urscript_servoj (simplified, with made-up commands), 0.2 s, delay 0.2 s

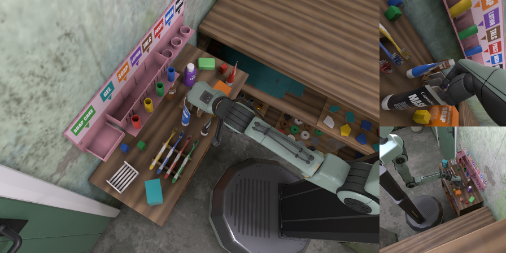R joints 27 -9 100 -28 -47 2, 450 -286 819, -11 -45 -89, 89 -44 12, 0, tips 19 45 148, 22 64 150, 8 52 88, -13 49 78. Torso joints 745. Camera 504 155 1654, -3 -37 -93, -99 -11 7
servoj([0.4792, -0.1653, 1.7433, -0.4932, -0.8172, 0.0381])
rq_move(255)
set_thumb([0.019, 0.045, 0.148])
set_index([0.022, 0.064, 0.150])
set_middle([0.008, 0.052, 0.088])
set_ring([-0.013, 0.049, 0.078])
set_torso([0.745])

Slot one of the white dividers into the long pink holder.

servoj([0.4775, -0.1700, 1.8243, -0.4639, -0.8855, -0.0067])
set_thumb([0.020, 0.055, 0.146])
set_index([0.024, 0.054, 0.147])
set_middle([0.008, 0.052, 0.082])
set_ring([-0.013, 0.049, 0.073])
